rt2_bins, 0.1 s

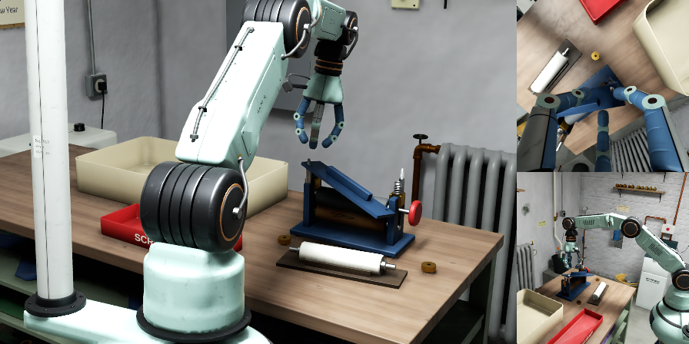R 615 45 226, -12 13 -98, 97 24 -9, 38, tips 0 -28 146, 23 13 146, -23 14 147. Base. Camera -835 -469 638, 87 39 -30, 41 -91 0

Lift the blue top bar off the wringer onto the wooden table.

0 127 111 124 132 131 101 179 128 128 128 128 128 128 128 128 128 128 128 128
